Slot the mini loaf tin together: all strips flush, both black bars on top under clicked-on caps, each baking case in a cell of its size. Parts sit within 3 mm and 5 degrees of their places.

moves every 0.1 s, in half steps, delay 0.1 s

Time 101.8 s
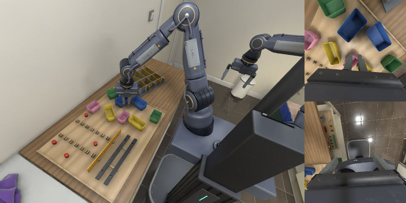C544 R636605412500600500590500457110e681524352 L489649391500600501599500512016e541534404

L471498387498528501500
L471498387500528500500
L470500385500528500500
L469500388500528500500
L471498387498528501500e438542470
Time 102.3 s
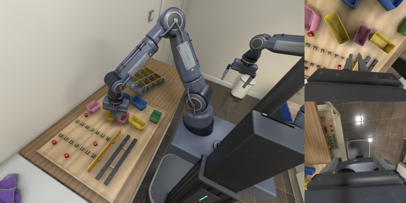C544 R636605412500600500590500457110e681524352 L480648362500600500599500487016e527540400

L470498385498528501500e438544461
L471498389501528502500e443544451
L473498395501526502500
L478498412500522500500
L485498437498516501500e476518458
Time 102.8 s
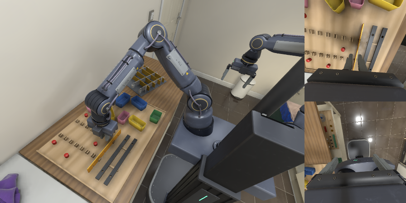C544 R636605412500600500590500457110e681524352 L472648333500600501593500462016e512552388

L491500465e493502469
hold
L501498497500502500500
hold
hold
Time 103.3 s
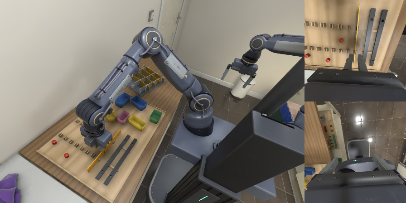C544 R636605412500600500590500457110e681524352 L470649324500600500589500455016e509554381

hold
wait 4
L503498501
hold
L503500501
hold
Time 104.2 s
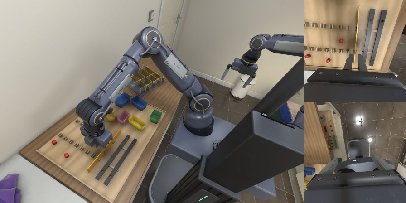C544 R636605412500600500590500457110e681524352 L470649324500600500589500455016e509553381

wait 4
L500506496
L497518493
L495538487e486514475
L494554483e485518465
L497556486e484520468
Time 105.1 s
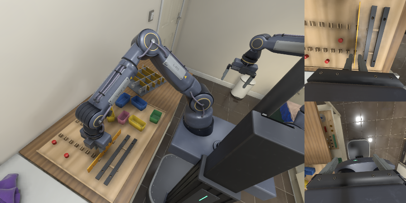C544 R636605412500600500590500457110e681524352 L469653323500600500589500455016e507555379

L500552494e485520478
L501538497e490514485
L502526499
L502512499
hold
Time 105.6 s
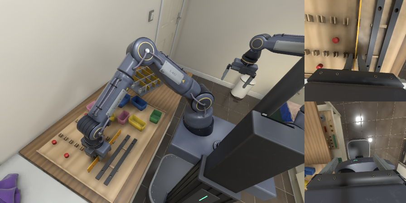C544 R636605412500600500590500457110e681524352 L469665321500600500589500455016e504560373

hold
hold
L500498500501500502484
hold
L502498499
hold
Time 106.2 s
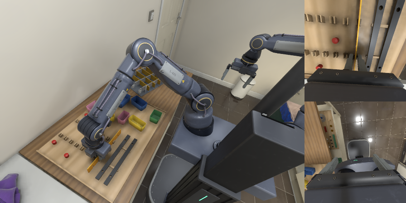C544 R636605412500600500590500457110e681524352 L468666321500600500589500455006e504560373

hold
hold
L502490499
L502478499
L502454499
L502426499
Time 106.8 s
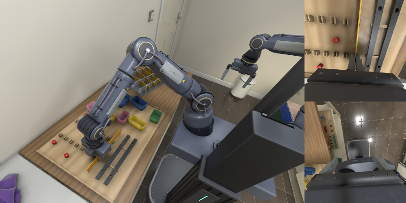C544 R636605412500600500590500457110e681524352 L468664321500600500589500455002e505559373

L506414515500492500500
L514424544500478500500
L521452573499470498500
L527478595501470497500
L529496605502472499500
